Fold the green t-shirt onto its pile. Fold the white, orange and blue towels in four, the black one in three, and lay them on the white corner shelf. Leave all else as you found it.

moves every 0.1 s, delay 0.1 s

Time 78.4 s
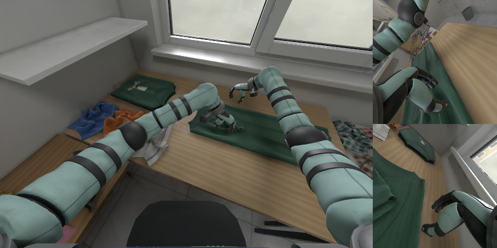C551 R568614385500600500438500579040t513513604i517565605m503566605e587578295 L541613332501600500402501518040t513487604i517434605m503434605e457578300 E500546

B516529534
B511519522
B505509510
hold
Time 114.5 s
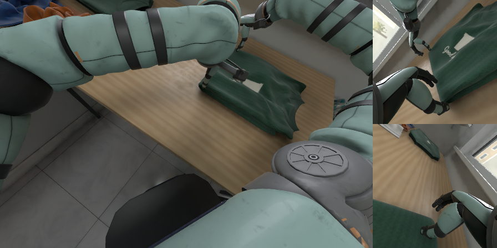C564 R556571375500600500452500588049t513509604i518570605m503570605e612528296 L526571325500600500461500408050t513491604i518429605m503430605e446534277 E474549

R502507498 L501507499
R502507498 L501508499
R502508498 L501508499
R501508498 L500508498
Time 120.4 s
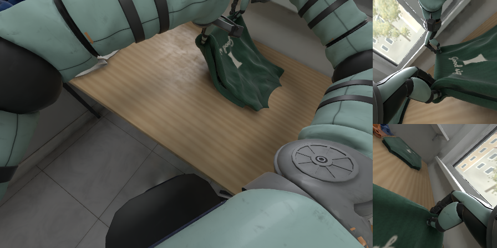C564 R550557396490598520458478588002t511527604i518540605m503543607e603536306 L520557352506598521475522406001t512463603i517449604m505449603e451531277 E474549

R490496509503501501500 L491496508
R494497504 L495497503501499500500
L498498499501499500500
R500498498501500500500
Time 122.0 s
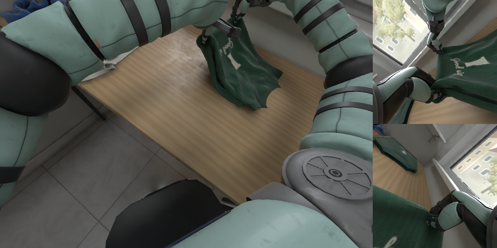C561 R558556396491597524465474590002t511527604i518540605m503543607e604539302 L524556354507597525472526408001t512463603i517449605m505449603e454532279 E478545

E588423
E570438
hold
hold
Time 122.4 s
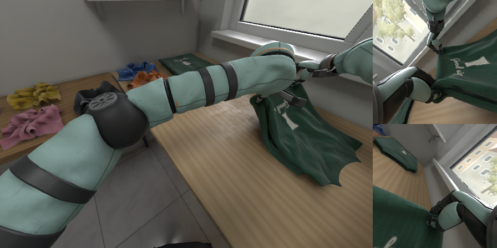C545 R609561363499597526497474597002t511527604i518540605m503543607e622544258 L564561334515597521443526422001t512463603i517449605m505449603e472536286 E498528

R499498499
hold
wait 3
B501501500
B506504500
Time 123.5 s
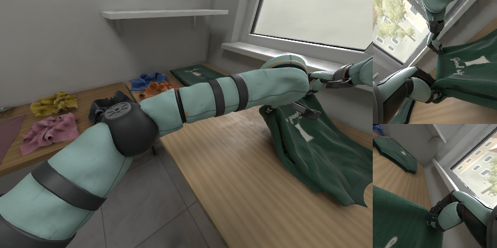C543 R613562359500597526500474597002t511527604i518540605m503543607e622545255 L567562332516596521440526424001t512463603i517449605m505449603e474537288 E500526

B539523500
B544526500
B549529501
B553532501
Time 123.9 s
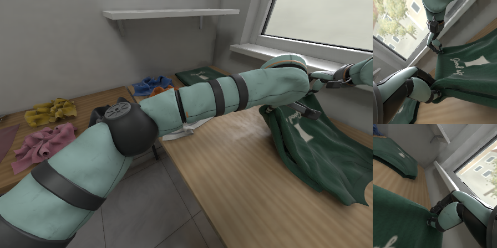C543 R613562359500597526500474597002t511527604i518540605m503543607e623544255 L567562332516597521440526424001t512463603i517449605m505449604e474537287 E500526

B556534501
B557534501
B558534501
B559535501
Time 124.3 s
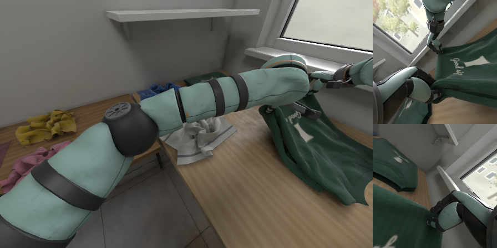C544 R614562359500597526500474597002t511527604i518540605m503543607e623544254 L567562331516597520440526424001t512463603i517449605m505449604e475537286 E500526

B558535500
B556533500
B554532501
B550530501
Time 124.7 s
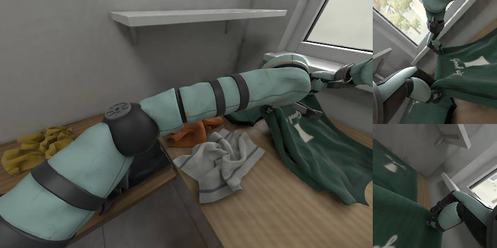C544 R614562358500597526500474597002t511527604i518540605m503543607e623544253 L568562331516597521440526424001t512463603i517449605m505449604e475537286 E500526

B545527501
B540524501
B535520500
B528517500
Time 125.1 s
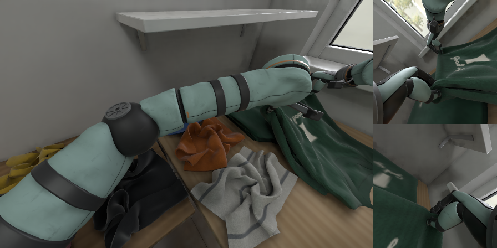C544 R614561358500597526500474597002t511527604i518540605m503543607e624544253 L568561331516597521440526424002t512463603i517449605m505449604e475537285 E500526

B521513500
B515509500
B507504500
hold
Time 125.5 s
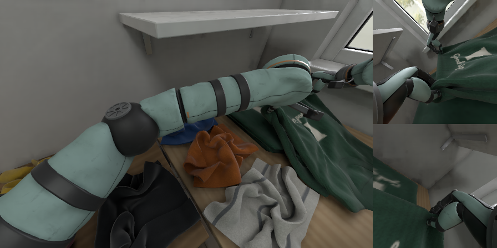C544 R614561358500597526500474597002t511527604i518540605m503543607e624544252 L568561331516597521440526424002t512463603i517449605m505449604e475537285 E500526

hold
hold
hold
hold
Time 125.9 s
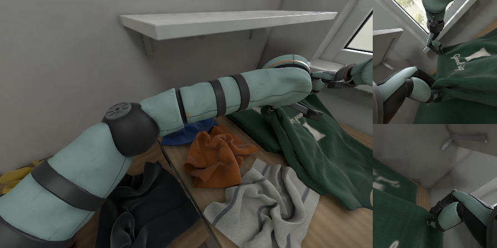C543 R614561358500597526500474597002t511527604i518540605m503543607e623544254 L568561331516597521440526424002t512463603i517449605m505449604e474537287 E500526

hold
hold
hold
hold
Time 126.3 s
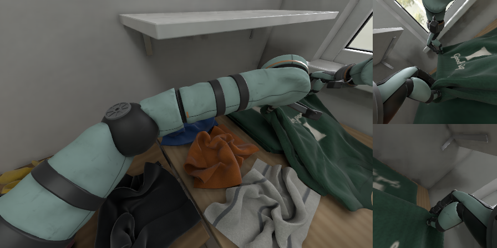C544 R614562358500597526500474597002t511527604i518540605m503543607e623544254 L567562331516597521440526424002t512463603i517449605m505449604e475537286 E500526

hold
hold
R496498502501500500500 L496499502501499499500
R493499506502500500500 L493499506
R491500511502501500500 L491500510502498499500
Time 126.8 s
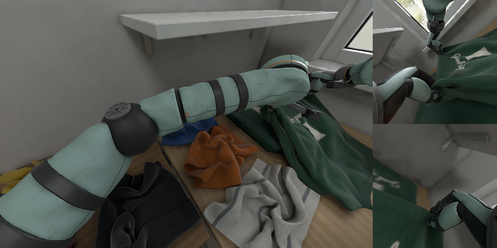C544 R613562359500596526500474596002t511527604i518540605m503543607e623545254 L567562332516596521441527424002t512463603i517449605m505449604e474537287 E500526

R489501514503501500500 L489501513503497498500
R486501517504501499500 L486502516503497498500
R485502519505501499500 L485502518503497498500
R484503520505501500500 L485503519504497497500
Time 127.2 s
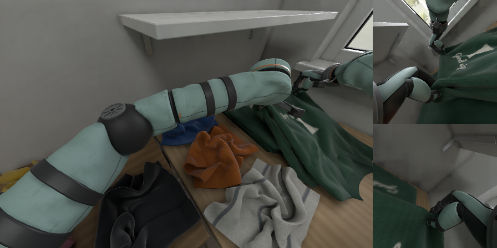C544 R609563366500595530501470595002t511527604i518540605m503544608e620547260 L563563338518595525444531423001t512463603i517449605m505449604e470539288 E500526

R485503519505501500500 L484504519504497497500
R485504519505501500500 L485504518503497498500
R484504520505501500500 L485504519503497498500
R485505519504501499500 L485505519503498498500
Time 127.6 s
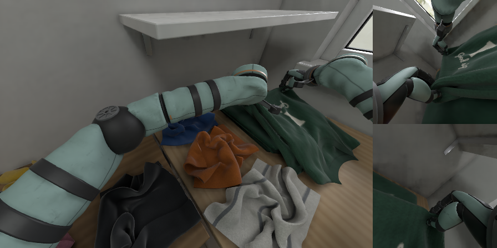C544 R603565375501593537502463593002t511528604i518540605m503544608e614551267 L557565348520593531449537422001t512463603i517449605m505449604e466542290 E500526

R485506519504501499500 L485506519503499498500
R485506519504501500500 L485507519503499499500
R485507518503501500500 L485507518502498499500
R485507518504501500500 L485507518502498498500
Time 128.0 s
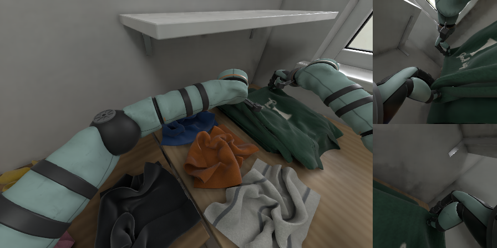C544 R597569385502591541503459591002t511528604i518540605m503544608e607554274 L551568357521591535452541423001t512463603i517449605m505449604e463545292 E500526

R486507518504501500500 L485508518503499498500
R487508517503501499500 L485508519502499499500
R487508516502501499500 L486508518
R488507513502501500500 L487507516500499500500
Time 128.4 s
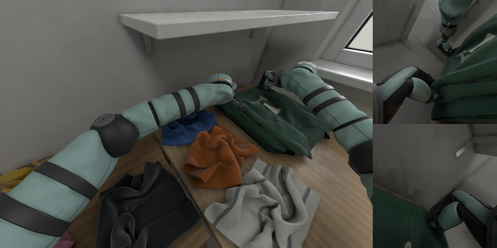C544 R591573394502589545504455589002t511528604i518540605m503544608e599556281 L545573366522590538454544423001t512463603i517449605m505449604e461548292 E500526

R490507511 L488506513
R492506508501501500500 L491505510501499500500
R493506506 L493505508
R496506504 L495503505500499500500
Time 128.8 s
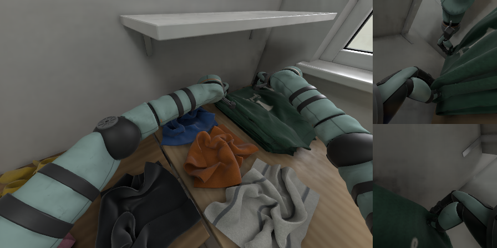C543 R587575400503588547505453588001t510528604i518540605m503544608e591556286 L541576373522590538455544422001t512463603i517449605m505449604e462550292 E500526

Rt508538479
hold
Rm502480488
R498505501
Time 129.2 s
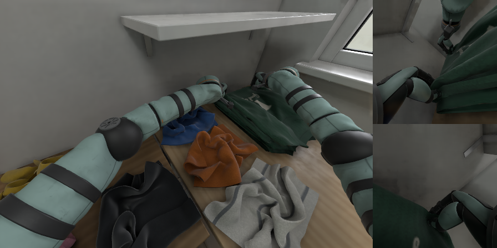C543 R587576401503588547506453588001t510528604i518540605m503545608e589556288 L540577375522590539456544422001t512463603i517449605m505449604e463550293 E500526

hold
hold
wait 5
R499501501t508536480i496474484m502480488 L499498500t506468480i499523489
R499497501t506524490i498487493m501492494 L499496500t504482490i500513495m499503499
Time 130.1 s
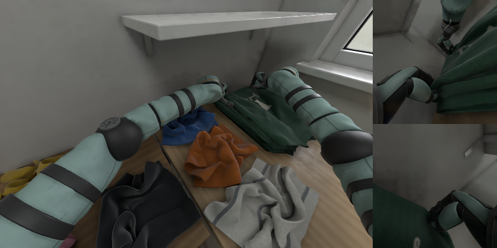C543 R587576401503588547506453588001t510529604i518541605m503545608e589556288 L540577375522590539456544422001t512463603i517449605m505449604e463550293 E500526

R499496500t503500499i500510500m500511498 L498495499t501508500i500495500m499491501
R499495499t503483501i500523501m500522497 L498494498t500525501i499484500m499484501
R499494498t503479501i499528500m501521498 L498494497t500528502i499481501m500484501e501495500
R499494497t502478500i499521499m501515498 L498494496t500527500m500490500
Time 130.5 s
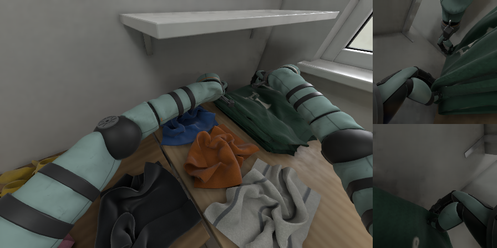C544 R586574401503589546506454588013t511527603i518550606m503555606e588555287 L540575374522590538456544422015t513470603i518444605m504441605e463549291 E500526

R499494497t502482499i500508499m500505499 L498495496t500514499i500495500m500497500
R499495497t501486499m500501500 L498495497t500502500
R498496497t501490499i500499500 L497495497t500497500i500501500
R498496497t500494500 L497496497t500496500
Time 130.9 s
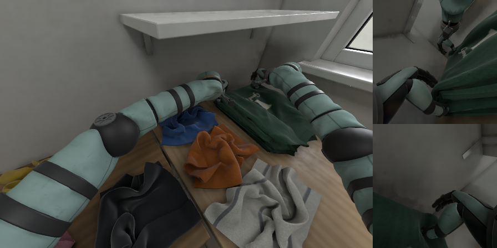C544 R587572401503588547506453588049t514507603i518569605m503569605e588554287 L540573374522590539456544422050t513494604i517431605m504432605e462547292 E500526

R499495497t500497501 L497495497t500497500
R499494498t500499501 L498494497
R498491498t499501501 L498492497
R498489497t499504500 L498489496
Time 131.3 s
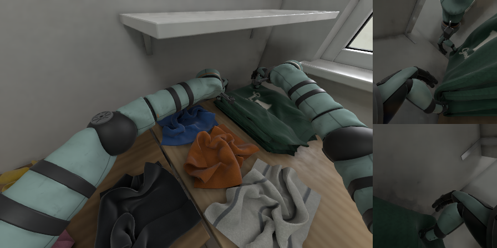C544 R587571401503588547506453588053t514503604i518569605m504568605e588553287 L539572374522590539456544422046t513490604i517432605m504432605e461546292 E500526

R498485493t499506500 L498486494
R498482489t500506500 L499484491500501500500
R498480481 L501481485501502499500
R499478473500501500500e526498486 L501479480501503499500
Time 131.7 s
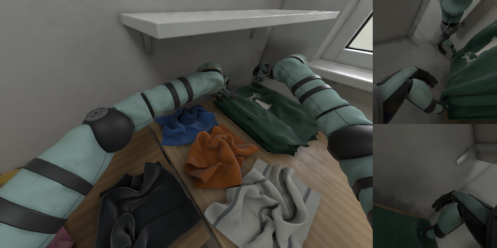C544 R586565400503588547506453588048t513508604i518569605m504568605e590551286 L539566372522590538455544422045t513489604i517432605m504432605e459544292 E500526

R499482467 L501482476501503500500
R499487464499501500500 L501487473500503500500
R499490464 L501491473499503500500e488496501
R499492464499501501500 L500492473499503500500
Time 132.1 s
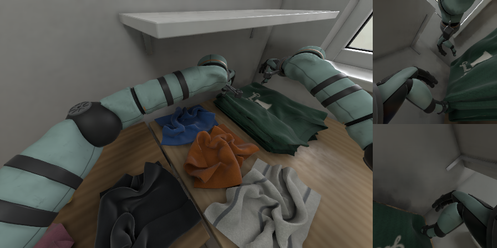C544 R586558387504588547507453588046t513510604i518569605m504568605e604551277 L540559362524589539452546425045t513489604i517432605m504432605e452542294 E500526

R500493463499501501500 L500494473500503500500
R500495462498501500500 L500496473500503500500
R500496463498501500500 L499497473499503500500
R500497464499501500500 L499497474499503500500
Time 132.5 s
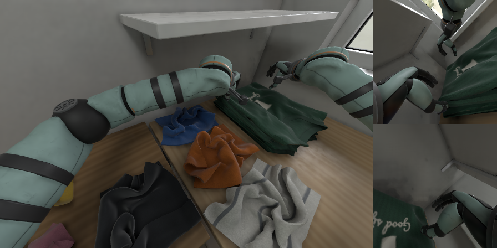C544 R586555371505588546509453588046t513510604i518569605m504568605e615550267 L541557351526589538449546427045t513489604i517432605m504432605e447540295 E500526

R499498470 L499498479
R499499479 L499499484
R500499489 L499499492
hold
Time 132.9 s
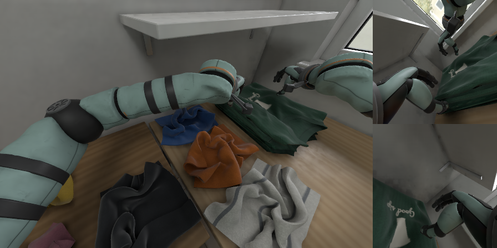C544 R586555358506589546510454588046t513510604i518569605m504568605e621548258 L541556342527589537447546428045t513489604i517432605m504432605e444541295 E500526

L499498499500501500500
R498498499
hold
hold
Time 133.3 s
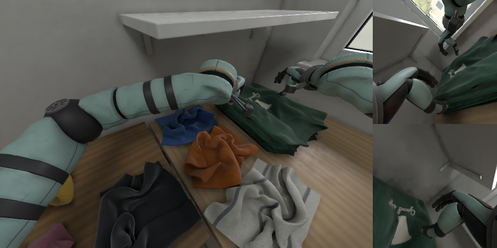C544 R586555357505589545510454588046t513510604i518569605m504568605e622547257 L541556341527589537447546429045t513489604i517432605m504432605e443541295 E500526

hold
B498499499
R499498499500501500500 B490495497
B480489495
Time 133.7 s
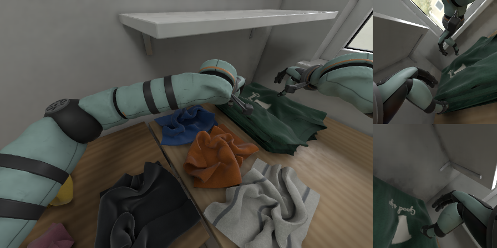C544 R587555357506589545510455589046t513510604i518569605m504568605e622547257 L541556341527589536447545429045t513489604i517432605m504432605e444540295 E500526

B471484492
L502496494 B462480488
B454476486
B449473485
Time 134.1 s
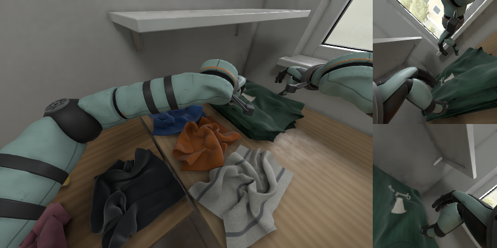C544 R587555357506589545510454588046t513510604i518569605m504568605e620547259 L541556340527589537447546429045t513489604i517432605m504432605e442540296 E500526

B446471484
B444470484
B445471484
B447472484
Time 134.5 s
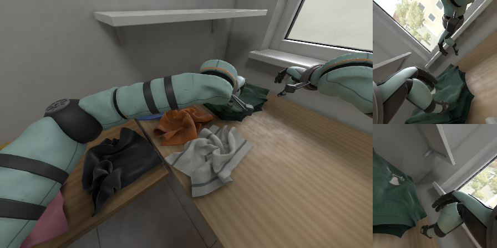C544 R586555357506589545511454588046t513510604i518569605m504568605e619547261 L541556341527589537447545429045t513489604i517432605m504432605e441541298 E500526

B452475485
B459478488
B467482490
B476487493
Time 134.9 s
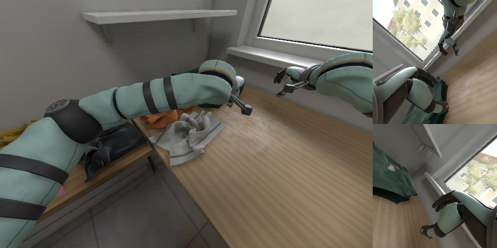C543 R586555358506589546510454588046t513510604i518569605m504568605e620548261 L540556342527589537447546429045t513489604i517432605m504432605e441541298 E500526

B487493496
hold
hold
hold
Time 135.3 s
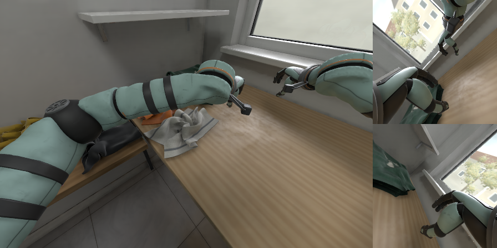C543 R586555358506589545510454588046t513510604i518569605m504568605e621548258 L540557342527589537447546429045t513489604i517432605m504432605e443541296 E500526

hold
hold
hold
hold
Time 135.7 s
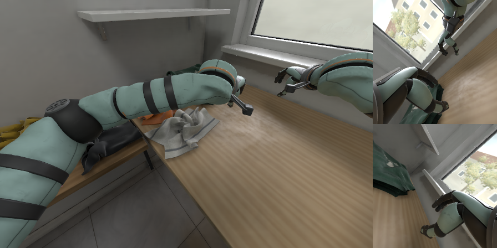C543 R587555357506589545511454588046t513510604i518569605m504568605e622547257 L541556341527589537447546429045t513489604i517432605m504432605e443541295 E500526

hold
hold
hold
R499499498 L499499498
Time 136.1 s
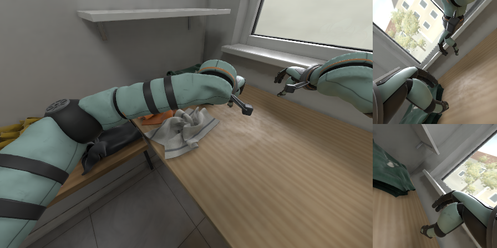C544 R586555357506589545511454588046t513510604i518569605m504568605e622547257 L541556341527589537447546429045t513489604i517432605m504432605e444541295 E500526

hold
Re498499502 Le501499498
R499499500e497496500 L499499499e501496496
Re497495499 Le502495494
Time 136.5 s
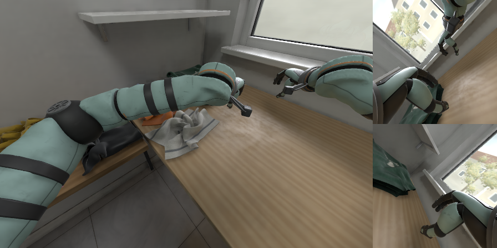C543 R586557358506589545511454588046t513510604i518569605m504568605e622548257 L540558342527589537447546429045t513489604i517432605m504432605e443542295 E500526

Re496495499 L499500498e502495494
Re496494499 Le502493493
Re496493498 Le502492492
Re495492498 Le502491491
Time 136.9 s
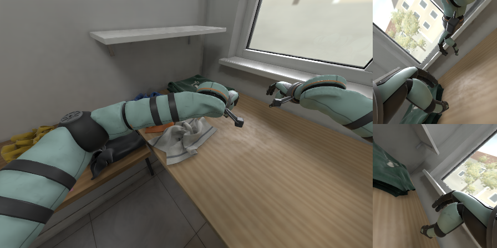C541 R587566364506589545511454588046t513510604i518569605m504568605e621554261 L541567347527589537447546429045t513489604i517432605m504432605e444548298 E500526

Re495491497 Le503490490
Re494490497 Le504490490
Re494490497 Le504489490
Re493491498 Le505490490
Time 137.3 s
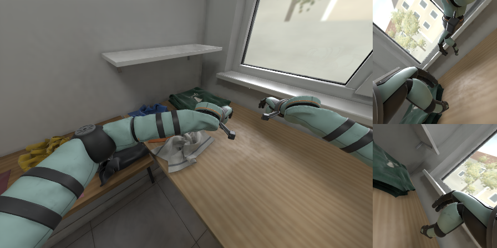C538 R587578370506589545511454588046t513510604i518569605m504568605e619561266 L541579354527589537447546429045t513489604i517432605m504432605e444555301 E500526

Re493491498 Le505489490
Re493491498 Le505489490
R499499498e493491498 Le506490490
Re493490498 Le506489490
